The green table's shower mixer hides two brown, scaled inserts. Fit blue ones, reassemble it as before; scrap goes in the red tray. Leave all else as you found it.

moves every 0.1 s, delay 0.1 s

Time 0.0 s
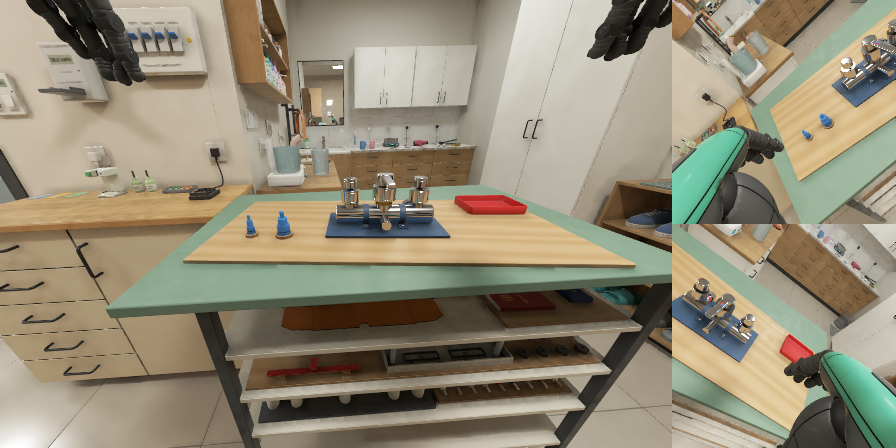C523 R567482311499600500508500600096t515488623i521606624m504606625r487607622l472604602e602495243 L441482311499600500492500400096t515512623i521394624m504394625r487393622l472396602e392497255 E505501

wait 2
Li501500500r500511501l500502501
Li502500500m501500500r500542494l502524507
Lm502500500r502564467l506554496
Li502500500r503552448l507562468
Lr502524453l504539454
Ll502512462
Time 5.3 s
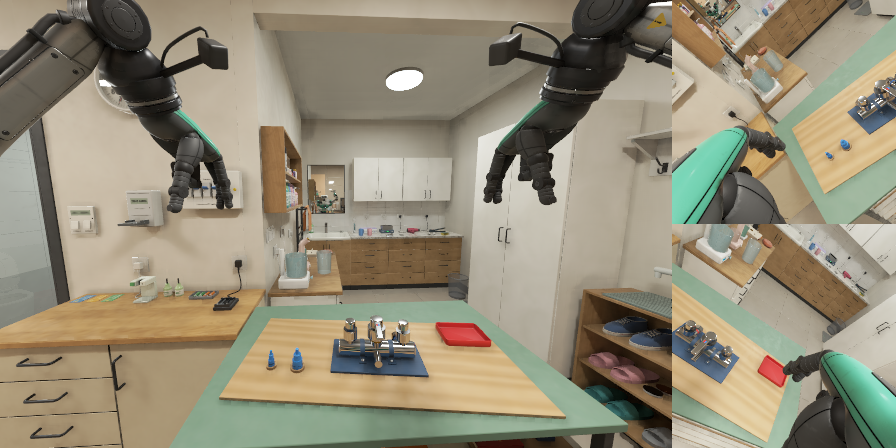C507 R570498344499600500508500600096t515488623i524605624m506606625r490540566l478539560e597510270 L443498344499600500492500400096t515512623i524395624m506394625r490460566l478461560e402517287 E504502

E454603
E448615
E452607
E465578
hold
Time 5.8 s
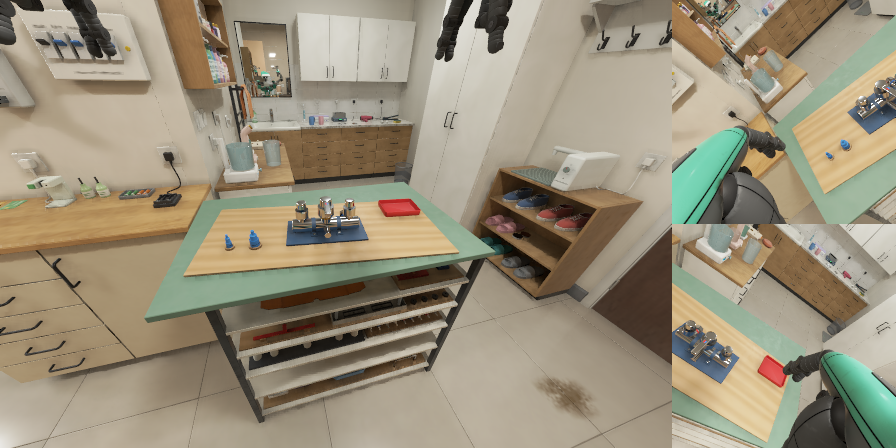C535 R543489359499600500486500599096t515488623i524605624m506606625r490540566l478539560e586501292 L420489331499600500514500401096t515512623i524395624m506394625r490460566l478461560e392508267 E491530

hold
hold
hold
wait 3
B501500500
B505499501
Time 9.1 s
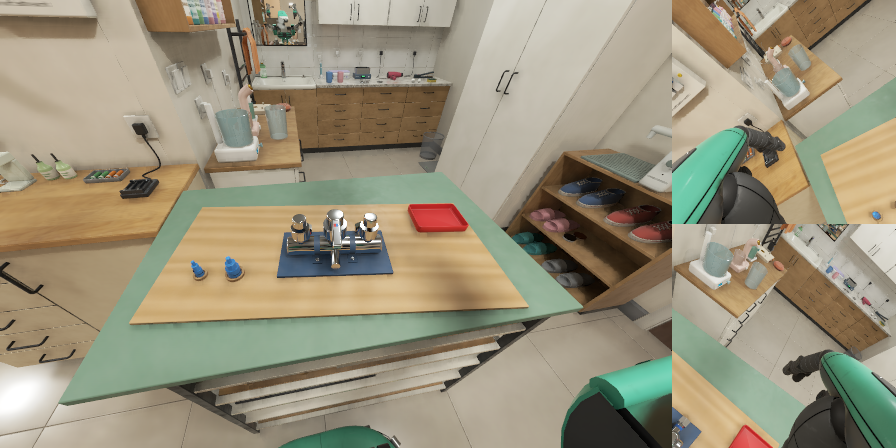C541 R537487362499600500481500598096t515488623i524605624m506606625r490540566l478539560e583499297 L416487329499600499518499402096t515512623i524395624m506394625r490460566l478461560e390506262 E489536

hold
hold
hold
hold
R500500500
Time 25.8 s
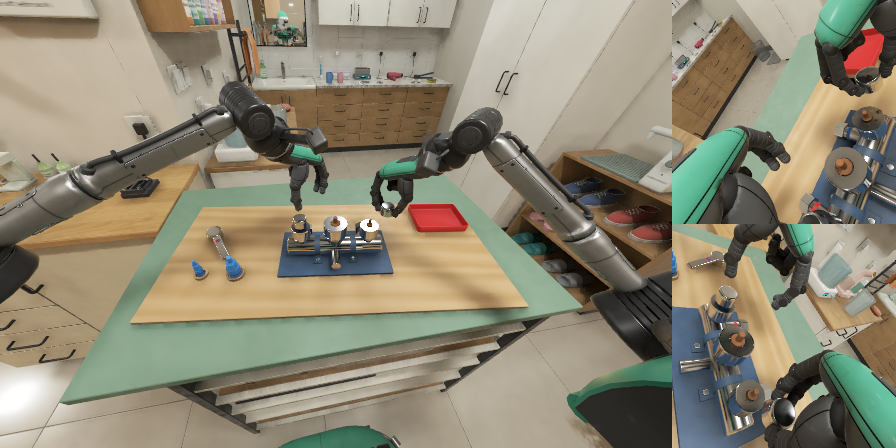C541 R535579355500600501429500571023t516527624i525565626m506565625r490542556l478542551e606565281 L490570357499600499451499413064t515493624i524414625m506414625r490460566l478461560e413542288 E489536

R550530504499501500500r499501499 L553503493500496500500
R548532503 L551507493500496500500e537497512
R546535503 L545512494501497500500e533499509
R543538503 L537515495501498499500e528502506
R534540503 L524517497500498499500
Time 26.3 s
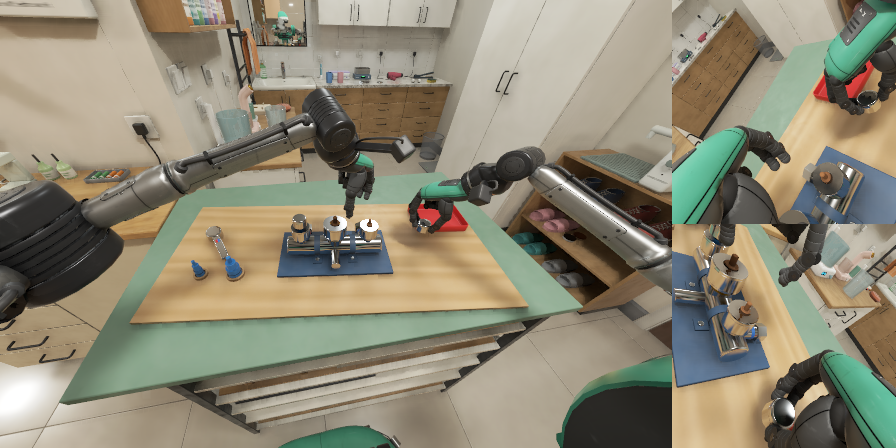C541 R557592356500600500429500571023t516527624i525565626m506565625r490543556l478542551e615561269 L512573354499600499456499410064t515493624i524414625m506414625r490460566l478461560e428541293 E489536

R524538502t503530488i496482494m500486494 L512515499
R512531501 L504509499
R504521500
R500510499
Rt503528490i498482494m499487495 L499500500
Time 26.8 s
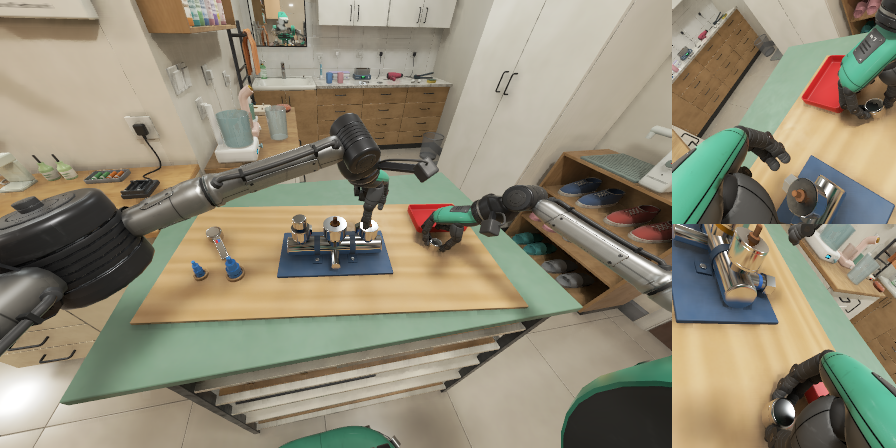C541 R568610357500600500429500571023t516527624i523565626m506565625r490543556l478542551e616564264 L519579353500600499457499410064t515493624i524414625m506414625r490460566l478461560e433543293 E489536

R500502499t503531488m499486494
R500502500500500500500t503534486i497480493m500484493
Rt504538483i496478491m500483492
R500500500t504539482i496477491m500482492
hold
hold
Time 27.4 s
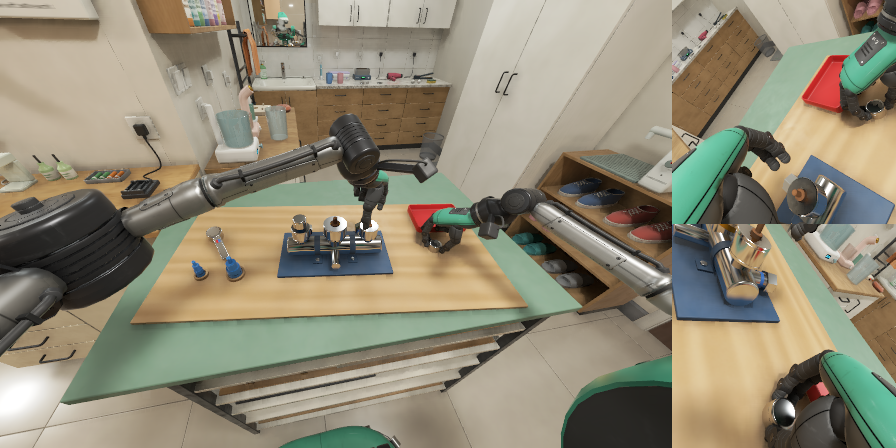C541 R568610357500600500429500571022t516527624i524565626m506565625r490543556l478542551e616564264 L519579353500600499457499410064t515493624i524414625m506414625r490460566l478461560e433543294 E489536

hold
hold
R500500500
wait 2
Rt503529489i497484494m499487494 L499515501t500495501i500503500m500503500
R499501500500501500500t501509498i499495499m500496499 L498530502t500489501i500509500m500509500
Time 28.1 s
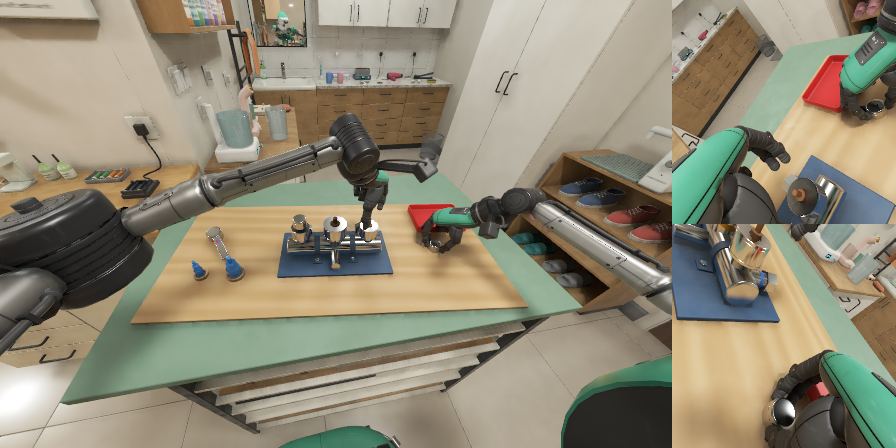C541 R568610357500600500429500571023t515527624i524565626m506565625r490543556l478542551e616564264 L519581354500600499457499410062t515492624i524415625m506414625r490460566l478461560e433544293 E489536

R499501500500502500500t500499500i500501500m500501500 L498533502t500487500i500512500m500512500
Rt500499500i500501500m501502500 L500522501t500489500i500512500m500512500
R500501499500502500500t500499500i500502500m500502500 L500511500t500500499i500501500m500501500
Rt500499500i500503500m500502500 L500504499t501495499i499502499m500502499r500499499l501500499
Rt500495500i500507500m500506500r500499502l500499501 L500501499t501488498i499505499m500504498r500500497l501500497
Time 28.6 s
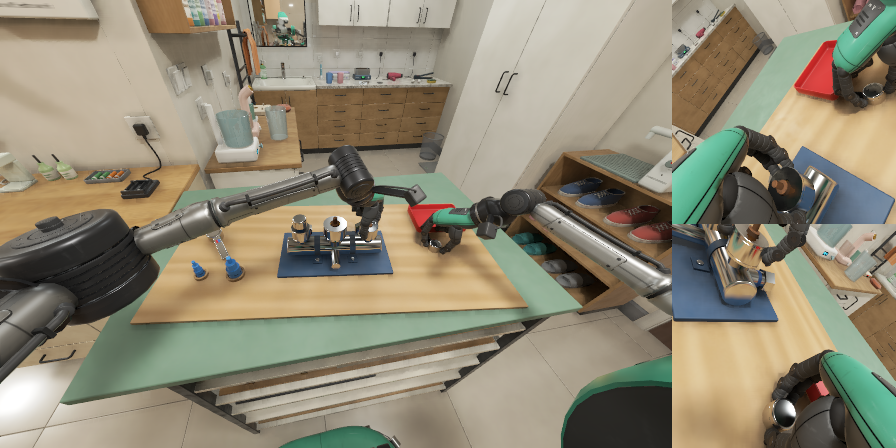C541 R568610357500600500431500573028t515524624i524567626m506567625r490543556l478542551e616564263 L519591354500600499457499410042t515482624i524425626m506425626r490460566l478461560e432549293 E489536

Rt500489500i500512500m500513500r500499504l500498504 Lt501483497i499509499m500509498
Rt501483499i500513499m500514500r500498507l501497504 Li499509499r500500497
R500499500t501484499m500509500l501499505 L500498500t501484497i499510498m500509498r500500497l501500498
R500496500t500488499 L500491500i499510498l501500498
R500490500500502500500t500499500r500500502l501500503 L500480500r500500497l500500498
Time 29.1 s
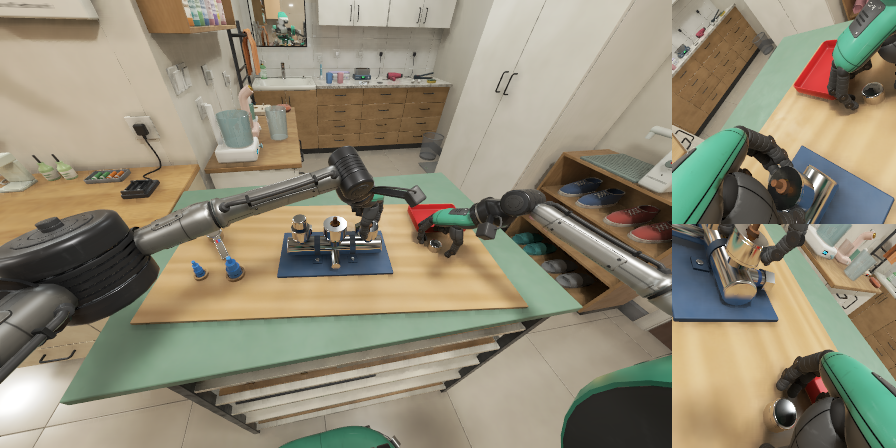C541 R568610357500600500432500573060t515507623i524582625m506582625r490540563l478539556e616564263 L519590354500600499457499410037t515479624i523427625m506428625r490460561l479460556e432549292 E489536

R500483500500505500500t500505501r500500502l501499502 L500467500t501483496m500507498r500500497l500500498
R500477499500510500500t500506501r500500502l500500502 L499457500e501477503
R495470499500521500500r500500502 L493450500r500499498l500499498
R489465498499533500500l500500501 L483448500
R479465497499541500500 L468455500
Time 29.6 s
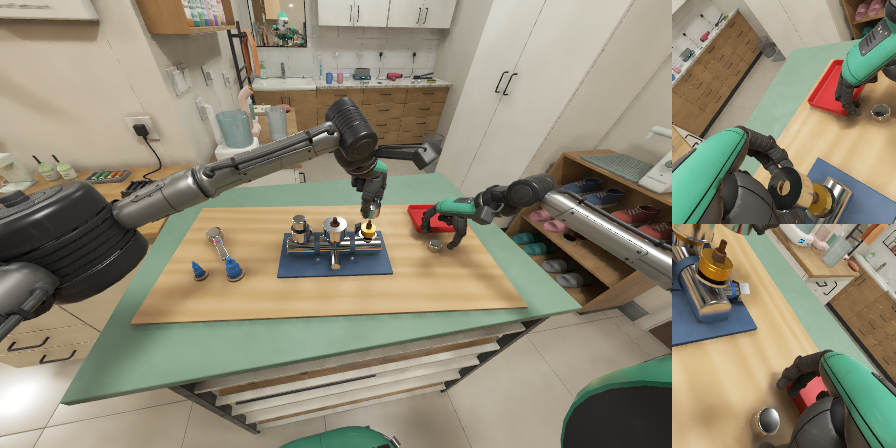C541 R566598357500600500454501589056t515511624i524582625m506582625r490540566l478539559e618557263 L516569354500600499457499410037t515479624i524427625m506428625r490460558l479460553e430539294 E489536

R471466498499546500500 L455466499r500499499l500499498
R465469499500548500500 L446479499
R463471499500547500500 L445490499500500501500e457499485
R469478499500538500500 L455499499r499499499
R476485498500528500500 L467503499
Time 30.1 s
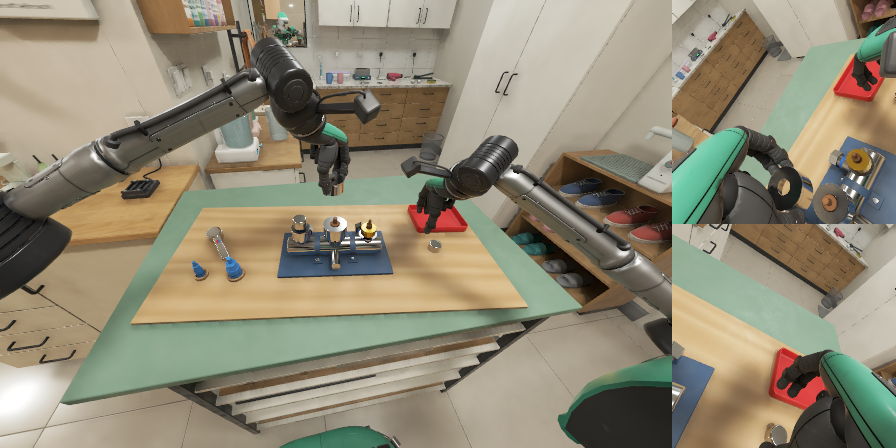C541 R553584356499600500524500597056t515511624i524582625m506582625r490540566l479539559e609565276 L494559354500600500457500410037t515479624i524427625m506428625r490459557l478459551e416537289 E489536

R482490498499521499500 L476504499
R482491498499519499500e473498528 L477504499
R480491499499519500500e490468529 L477505498
R481492498500519500500e502443528 L477507499
R485493498499520500500e502433526 L478509499
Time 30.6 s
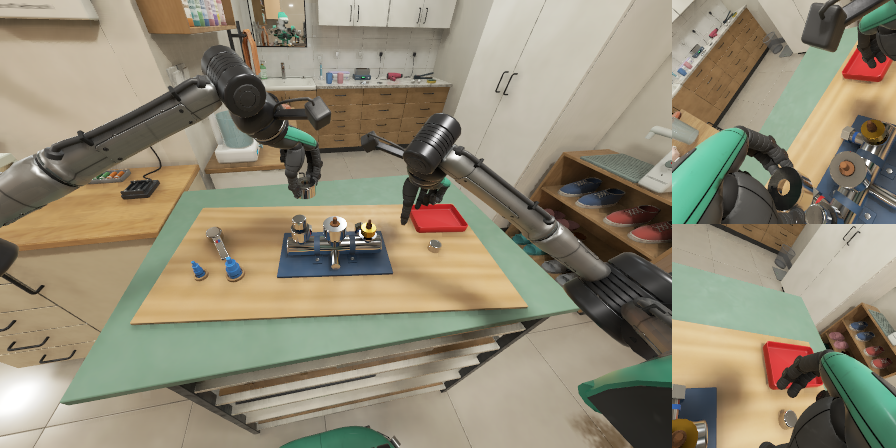C541 R542579355500600501560500580056t515511624i524582625m506582625r490540566l479539559e596559295 L480562353499600500457499410037t515479624i524427625m506428625r490458556l478459551e404539283 E489536

R486494498499520500500e493437523 L478510499
R486493499499520500500e486444520 L479510499
R482493498500522500500e477446519 L477512499
R474493498499531500500e462443521 L470521499
R468493498500539500500e446441521 L463530498
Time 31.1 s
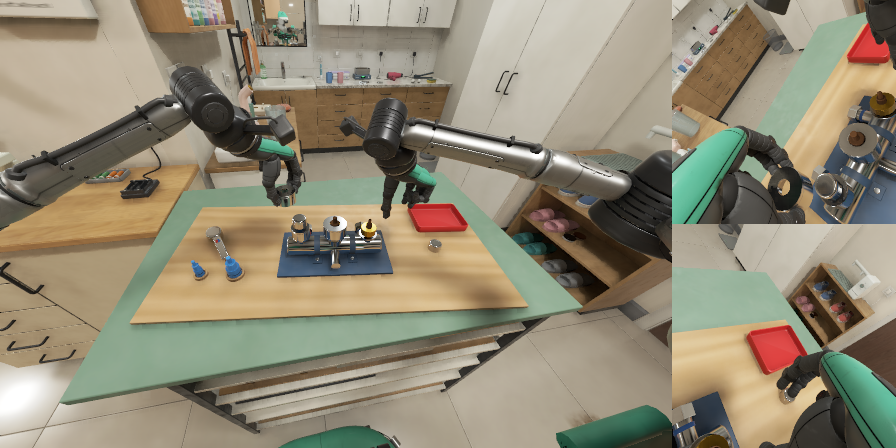C541 R534576354500600500583500556056t515511624i524582625m506582625r490540566l479539559e591535304 L470567353499600500457499410037t515479624i524427625m506428625r490458556l478459551e398542279 E489536

R468497498500543500500e442454517 L462540498
R473503498500540500500e448472511 L465546498e488510486
R484508498500530500500e463485506 L474551499e486518479
R493510499500519500500e478493503 L482555498e491522483
R499506500500510501500e492498501 L491552498
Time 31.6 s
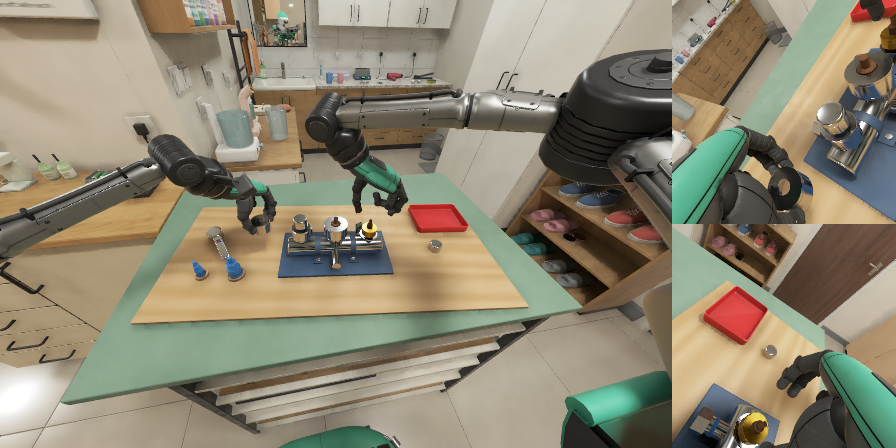C541 R521578354501600500600499494056t515511624i524582625m506582625r490540566l479539559e565516312 L454592352500600499457499410037t515479624i524427625m506428625r490458556l478459551e388552266 E489536

Re498499500 L496545499
L499534499
R500500499 L500523499
L500511500
L500504500
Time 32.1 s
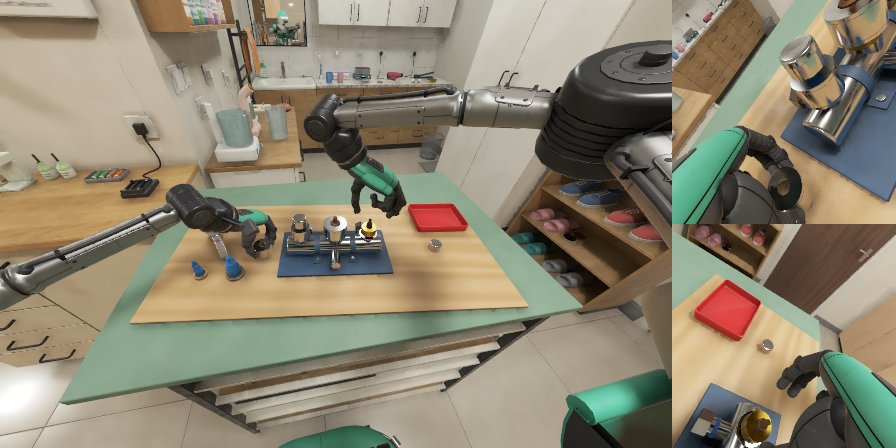C541 R521578354500600500600500491056t515511624i524582625m506582625r490540566l479539559e565515311 L452607352499600499457499410037t515479624i524427625m506428625r490458556l478459551e388557264 E489536

hold
hold
hold
R498518499t500506500i500494500m500495500e496504502 Lt501491498i500505499m500504499
R497534499t500511500i500489500m500489500e492509504 L500499500500501500500t499500500i500501500m500501500
R498536499t500512500i500488500m500488500 Lt500501500i500499500m500499500
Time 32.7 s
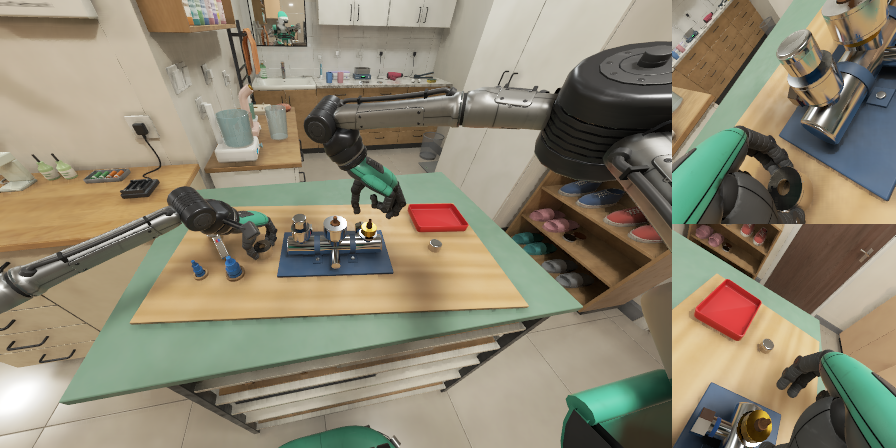C541 R521583354500600500600500491051t515514624i524579625m506580625r490540566l479539559e563517312 L452608352499600499457499410038t515480624i524427625m506428625r490458556l478459551e388557265 E489536

R499525500t500511500i499489500m500489500 L500499500500501500500t500501500i500498500m500498500
R500512500t500501500i499500501m500499500 L500489500500501500500t500501500i500497500m500497500
Rt500506499i499499500m500498499r500500499l500501499 L500477500t500502500i500497500m500497500
Rt501512497i499496499m500495498r500500497l501500497 L501461500t500508500i500492500m500492500r500501504l500500502
Rt501515496i499493498m500494498 L500452500t501513500i500487500m500487500l500501503
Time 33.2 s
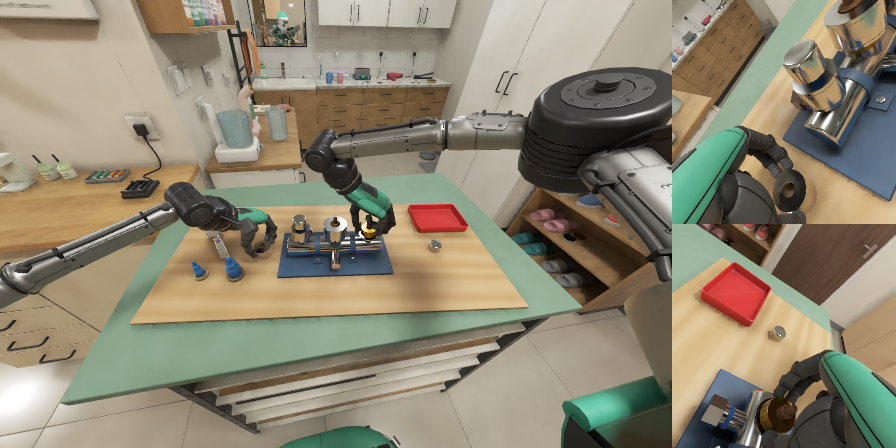C541 R520592353500600500600500491032t516523624i523570625m506570625r490540565l478539559e562520313 L452602352500600499456499410044t514483624i524423625m506424625r490458556l478459551e388555265 E489536

Rt501517496i500492498m500491498r500500497l501501497 L495449497500499500500t501514500i500487500m500486500r501503504l501502506
R501500499500497500500i500492498r500500497l501501497 L490454493r500501505l500501503
R501499499500485500500 L482459487500499500500t500505500
R501500500500471500500t500516496r500500497l500500498 L475466483r500499503l500500502
R501500500500456499500i499493499r500501497l500500498e523487492 L473475482r500500502e483486478
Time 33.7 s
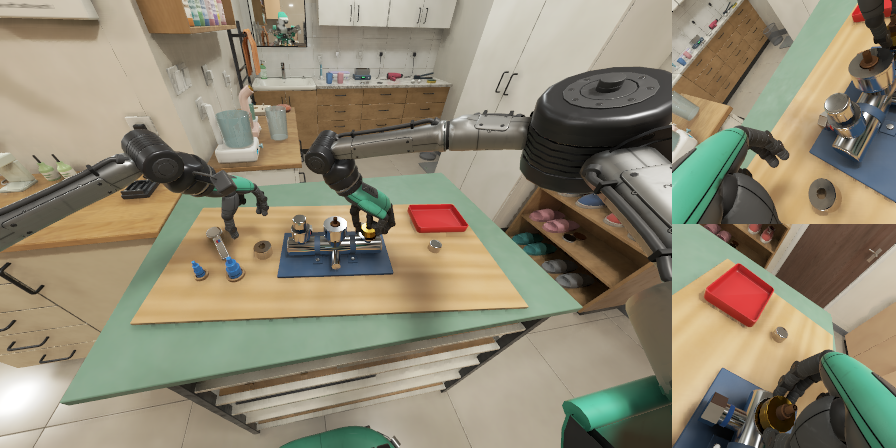C541 R520592353500600500600500498029t517524624i524568625m506568625r490540561l479540555e563520313 L449581350500600500457500410073t515497624i524409625m506409625r490460563l478460556e385549263 E489536

R502500500500446499500 L475483483r500500502
R502500500500441500500r500501498l500501498e541487484 L482493487499499500500l501500502
R502500500500440500500 L488500492
R502500500500440500500 L495502497
R502501500500440500500r500501499l500501499e551504473
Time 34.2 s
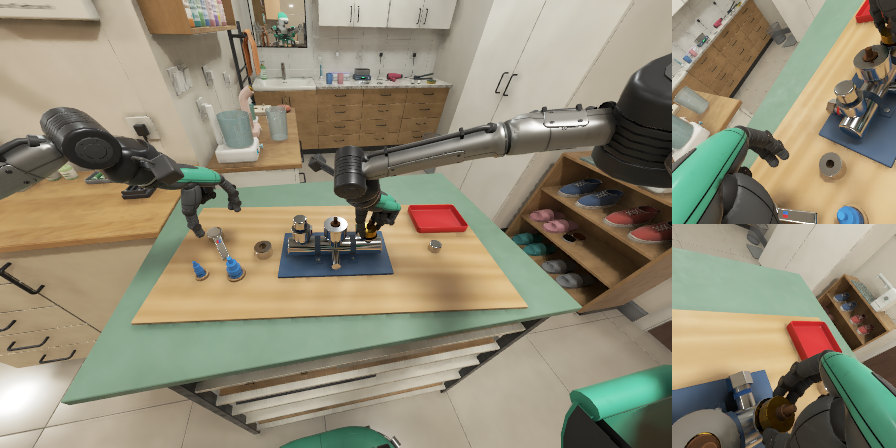C541 R520592354500600500564500577029t517524624i524568625m506568625r490541558l478541552e580514307 L438574343500600500458500409074t515498624i524409625m506409625r490460566l479460559e378544254 E489536

R502501500500440500500 L501500500
R502501499500441500500
R502500500500446500500t498516496r500501499
R502501500499451500500
R503501500499455501500
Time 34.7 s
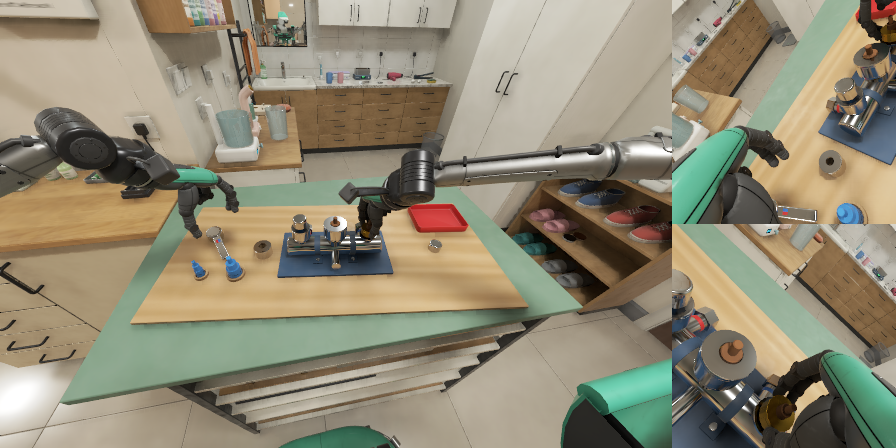C541 R520592354501600500462500592029t517525624i524569625m506569625r490542556l478542551e603519292 L437574342500600499458499409074t515498624i524409625m506409625r490460566l479460559e378544254 E489536

R503501500500458501500
R503501501500460501500
R502501501499460500500
R502501501499458500500
R502501501499456500500
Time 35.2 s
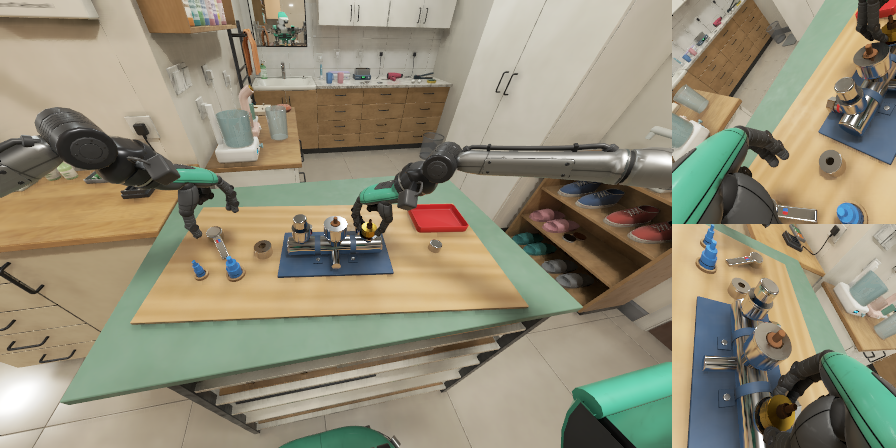C541 R521592354501600500410501544029t516526624i524569626m506570625r490543556l478542551e604525293 L437574342500600499458499409074t515498624i524409625m506409625r490460566l479460559e378544254 E489536

R502500501499452500500
R502500500499446500500e470509527
R501500500499441500500t499513496i498490497m500490496
R501500501499440500500
R501500501499440499500e447505530
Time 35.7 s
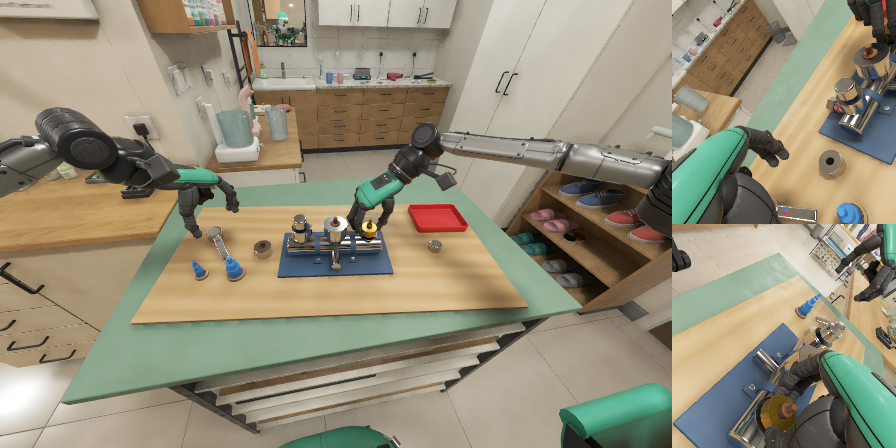C541 R521592354500600501406501466029t515526624i524570625m506570626r490543556l478542551e594529302 L437574342500600499458499409074t515498624i524409625m506409625r490460566l479460559e378544254 E489536

R501500501499440499500
R501499501500439498500
R502499500500440498500e451500515
R502499500500446498500t502514497i499492499
R501499501499457498500e469494505
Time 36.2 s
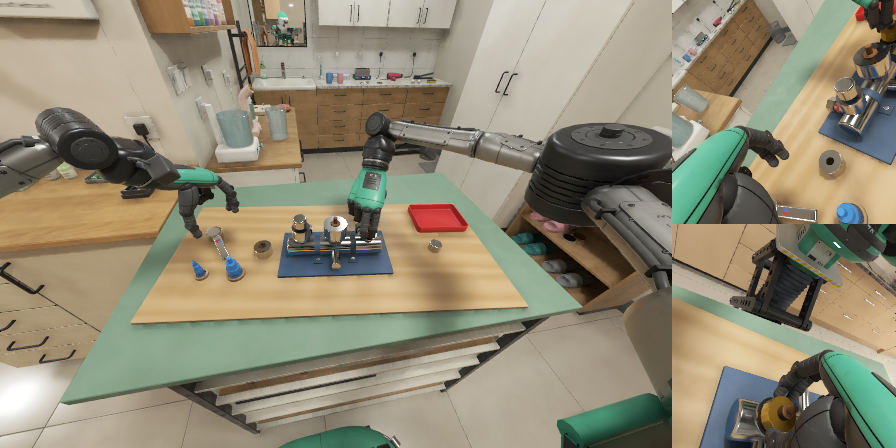C541 R521592354499600501491501400029t514525624i523568625m506570625r490543556l478542551e566530314 L437574342500600499458499409074t515498624i524409625m506409625r490460566l479460559e378544254 E489536

R501499500499472499500
R502499500500487499500
hold
Rt502516496i500494498
hold
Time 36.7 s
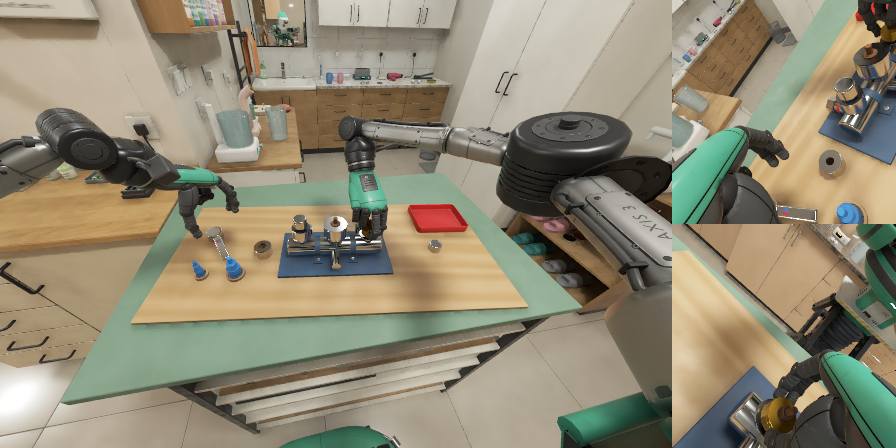C541 R521592354500600500525500403029t514524624i523568625m506569625r490543556l478542551e562529315 L437575342500600499458499409074t515498624i524409625m506409625r490460566l479460559e378544254 E489536

R501500500500500500500
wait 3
R501499500500502500500t503513497i499495499m500493498
R501499500500503500500t501505499i500498499m500497499
R501499500500505500500t500499500i500501500m500501500
R501499500500510500500t500499500i500501500m500501500
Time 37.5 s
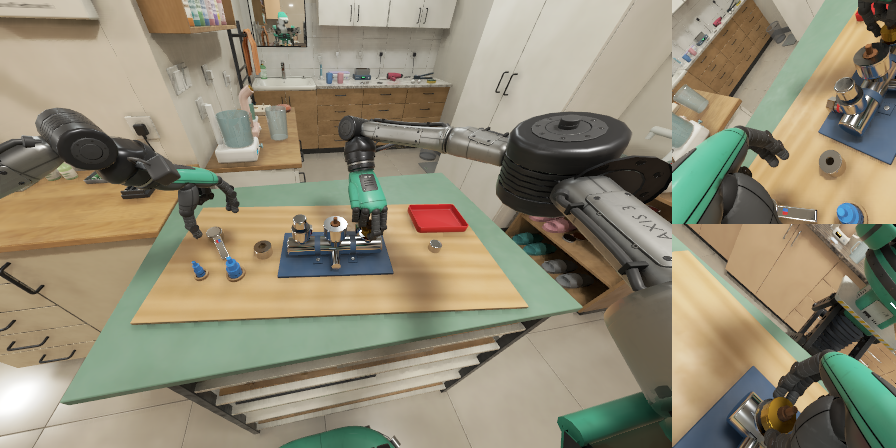C541 R521592354500600500524500403030t514524624i524568625m506569625r490543556l478542551e562530315 L437575342500600499458499409074t515498624i524409625m506409625r490460566l479460559e378544254 E489536

R500499500500524500500t500498500i500502500m500502500
R500500500500539501500t500498500i500503500m500502500e523503496
R500500500500550501500t500497500i500503500m500502500
R500500500500556501500e544500488
R500500499500558501500
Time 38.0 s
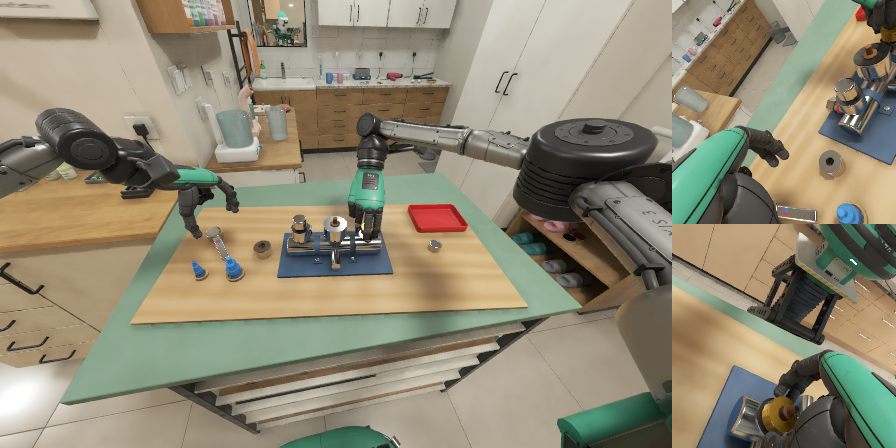C541 R521592354500600500477500403036t514521624i524571625m506573625r490543556l478542551e569531313 L437575342500600499458499409074t515498624i524409625m506409625r490460566l479460559e378544254 E489536

R500499499500559501500e552496478
R500498499500559502500
R500499499500559502500e548492470
R500500499500559502500
R500499500501557502500
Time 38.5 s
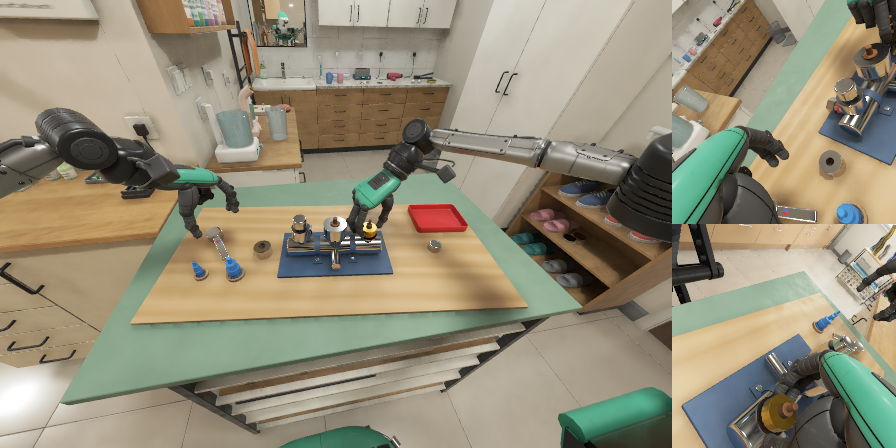C541 R521592354501600500403501476039t514519624i524573625m506574625r490543556l478542551e597528299 L437575342500600499458499409074t515498624i524409625m506409625r490460566l479460559e378544254 E489536

R500499500501552502500
R500499500501545501500e517486481 Le500500501
R500499499500541501500i500498500
R500500499500539501500
R500500499500539501500e505503496
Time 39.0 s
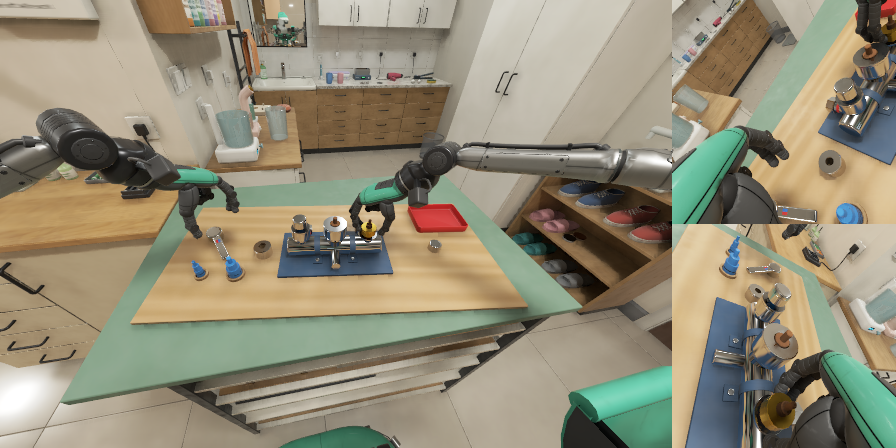C541 R521592354500600500416500555039t514519624i524573625m506573625r490543556l478542551e605522290 L437574342500600499458499409074t515498624i524409625m506409625r490460566l479460559e378544254 E489536

R499500499500540500500i499498500e502513501 Le500498500
R500500500500545500500e496518508 Le500499500
R499499501501550500500
R499499501501554500500i499498499
R499499500501557500500i500498499
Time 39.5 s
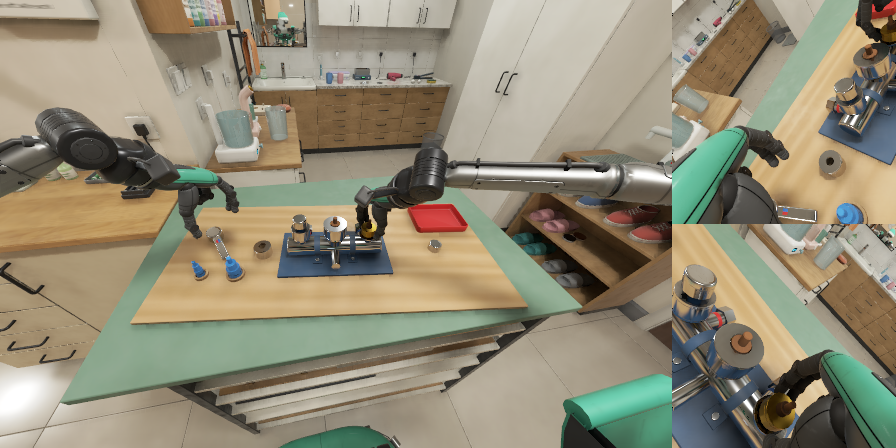C541 R521592354500600500478500597039t514519624i523572625m506573625r490543556l478542551e601527295 L437574342500600499458499409074t515498624i524409625m506409625r490460566l479460559e378544254 E489536

R499500500500558500500e457495532
R499500500500559499500i501500500e449491532
R499499500499559499500
R499499499499559499500t501500500i500502501r500499502l500499502e451499523
R499500499499558499500i500502501r500499504l500499503e452496518
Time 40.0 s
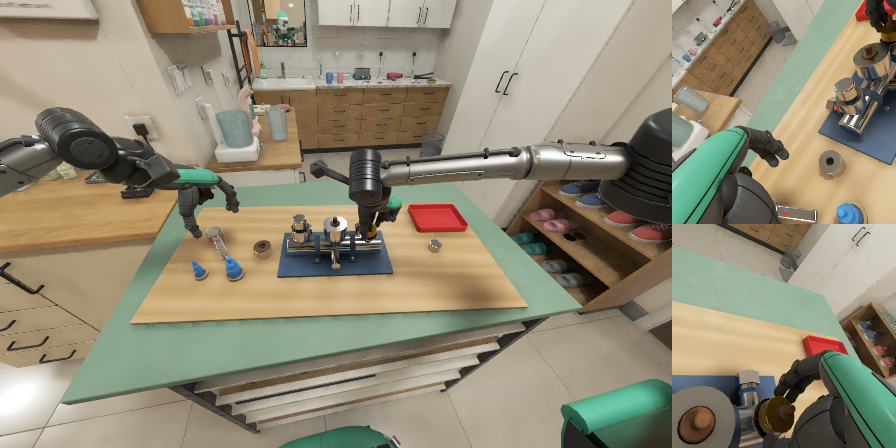C541 R521591354499600500570501571038t514519624i524571625m506573625r490543556l478542551e580525309 L437574342500600499458499409074t515498624i524409625m506409625r490460566l479460559e378544254 E489536

R499500499499557499500i500502500r500497505l501498506e451485513
R499500499500551499500i500501500m500501500r500499506l500499504e457479507
R499498500500541500500i500501500l500500503e466479503
R500498500500525500500r500501503l500500502
Rr500500502
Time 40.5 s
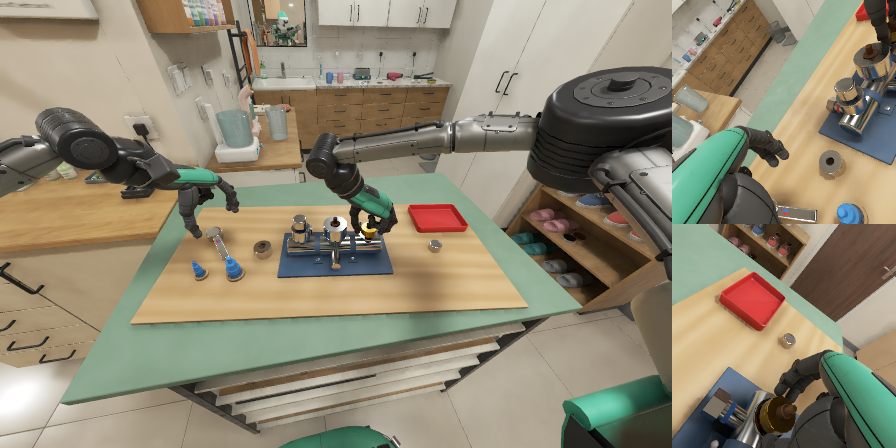C541 R520592353500600501600500495040t515519624i524574625m506574625r490541563l478540557e562518313 L437574342500600499458499409074t515498624i524409625m506409625r490460566l479460559e378544254 E489536

Rr500500502
R500499500l500500501
Rr500500501
hold
Rt500502500i500498500m500498500l501499501
R500500500500501500500t500505500i500495500m500495500
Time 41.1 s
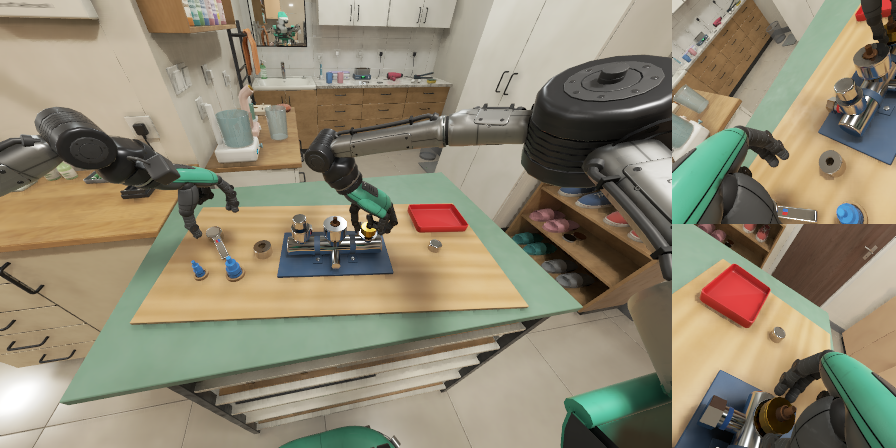C541 R520592353500600500600500491040t515519624i524574625m506574625r490541566l478540559e562518313 L437574342500600499458499409074t515498624i524409625m506409625r490460566l479460559e378544254 E489536

hold
Rt500501500i500495500m500495500
Ri500499500m499500500
R500500499500498500500t501507499i499497499m500498499r500500499l500500499
R500500499500495500500t501514497i499495498m500495498r500500497l500500498e501496500
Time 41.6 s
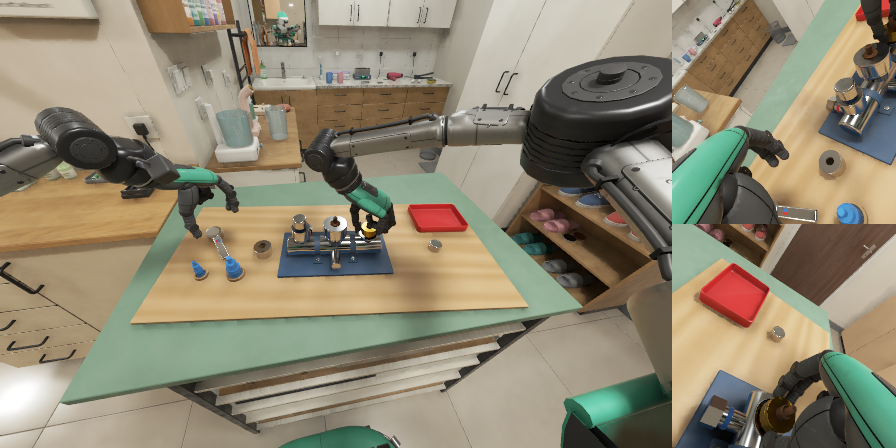C541 R520592353500600500600500491033t515521624i524569626m506569625r490541566l479539559e562518313 L437574342500600499458499409074t515498624i524409625m506409625r490460566l479460559e378544254 E489536

R500499500500484500500t502518496i499493498m500493498l501500497e506492497
R501499500500471500500t501516496i499492498r500500497
R502499500500457500500t501513497r500500497l501501497
R502499500500447500500t500511498i499493499m500495499e533486488
R502500500500442499500t500514497r499500497l500500498
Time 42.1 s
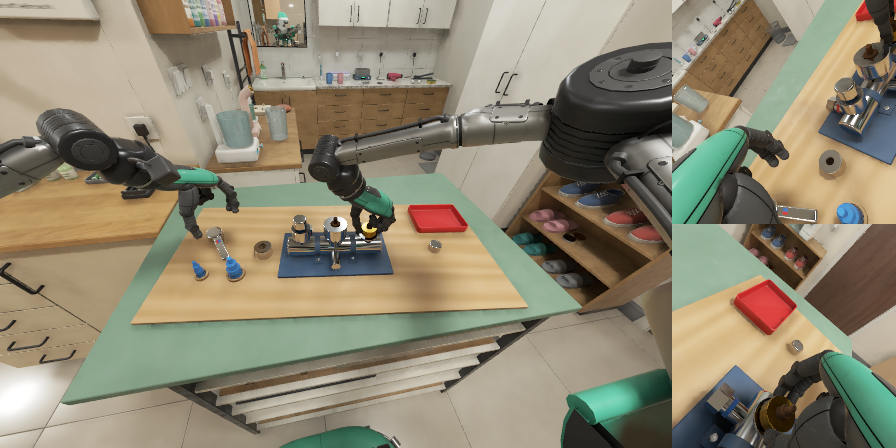C541 R520592354500600500596500527030t515524624i523569625m506568625r491540562l479539556e567515311 L437575342500600499458499409074t515498624i524409625m506409625r490460566l479460559e378544254 E489536

R502500500500440499500t500516496i499492498m500495498r499500497l500500498e544491481
R501500500499440500500t500517496m500494498l500500498
R501500499499440500500r500501497l500501498e555514475
R501500499500440500500
R502500499500441500500e550528471
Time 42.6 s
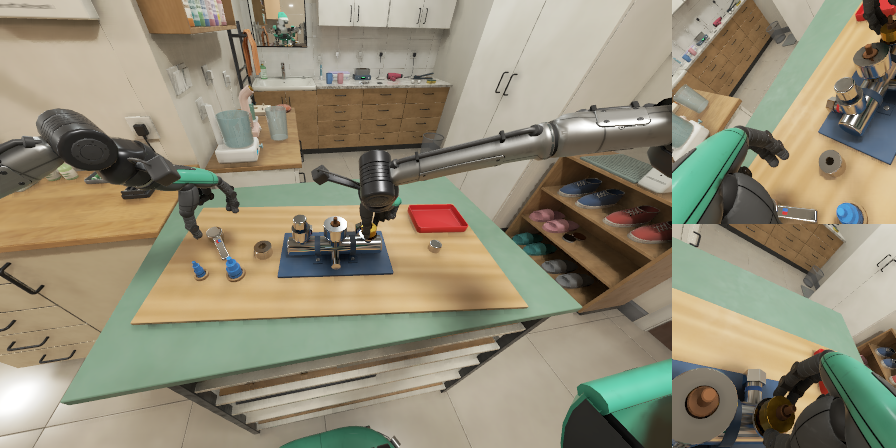C541 R520592354500600499528501596029t516524624i523569625m506568625r490540558l479540553e589513302 L437575342500600499458499409074t515498624i524409625m506409625r490460566l479460559e378544254 E489536

R502500499500446501500r500501499l500501499
R502500500500451501500
R502500500500455501500t499514496i499490498r500501499e515505486
R502500500500458501500
R501500500500460500500
